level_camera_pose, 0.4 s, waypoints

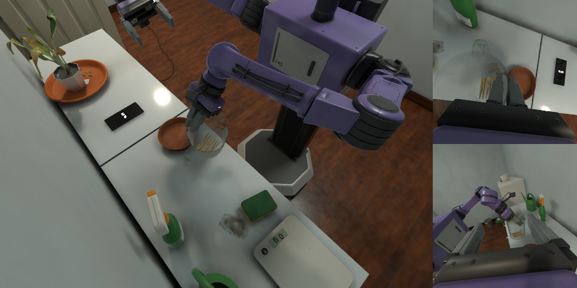R -182 358 599, 58 15 -80, -81 14 -57, 94. L -88 535 402, -45 86 -25, -68 -15 72, 14. Camera 1562, -3 85 53, 100 3 0
R455590400558515420419514443094 L478634350455586475432485572014

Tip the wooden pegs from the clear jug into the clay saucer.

R455590400558515420419513443094 L469630361448585509439456566000
